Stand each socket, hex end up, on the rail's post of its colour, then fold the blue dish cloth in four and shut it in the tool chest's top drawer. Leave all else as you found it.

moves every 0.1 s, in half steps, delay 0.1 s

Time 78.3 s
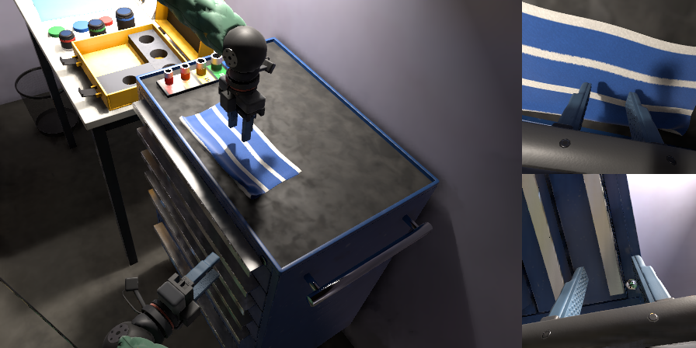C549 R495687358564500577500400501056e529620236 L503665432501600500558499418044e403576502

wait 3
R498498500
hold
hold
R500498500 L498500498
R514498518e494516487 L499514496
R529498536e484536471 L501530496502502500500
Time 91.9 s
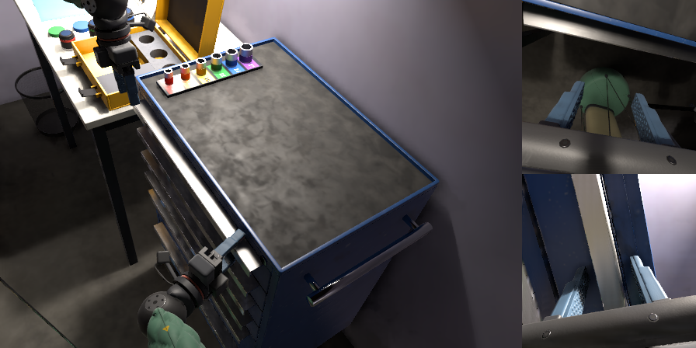C549 R507688373564500577500400500052e518640223 L440653441512598483553480418060e321584503

R462498452e492500473
R450496438e485504462
R443498429e481506451
R442498427e479506451
R450496438e480504459
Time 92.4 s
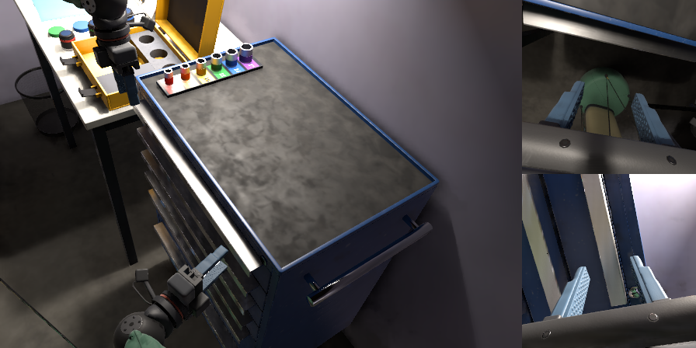C549 R497688361564501577500400500052e515641215 L440653441512598483553480418060e321584503

R460498452e484504469
R478498473
hold
R497498495
hold
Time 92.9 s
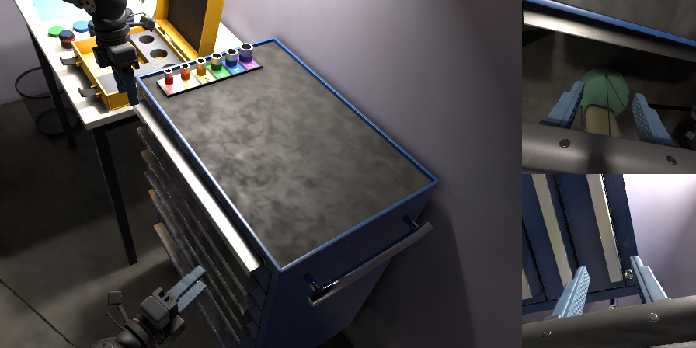C549 R488687351564500577500400500052e511642207 L440653441512598483553480418060e321584503

hold
hold
hold
hold
hold
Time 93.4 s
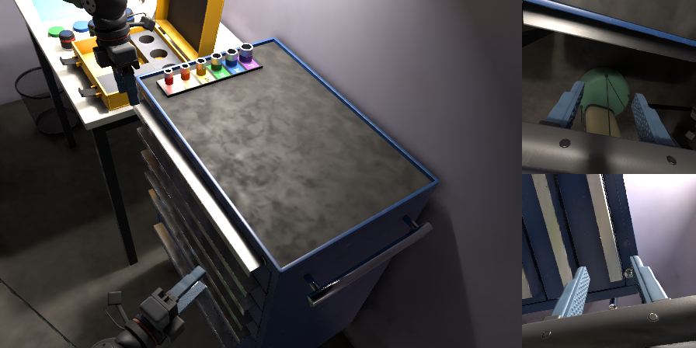C549 R488687351564500577500400500052e511642207 L440653441512598483553480418060e321584503

hold
hold
hold
hold
hold
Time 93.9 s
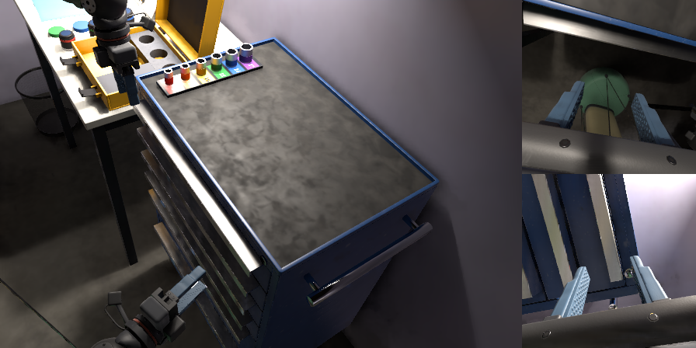C549 R488688351564500577500400500052e511642207 L440653441512598483553480418060e321584503

done
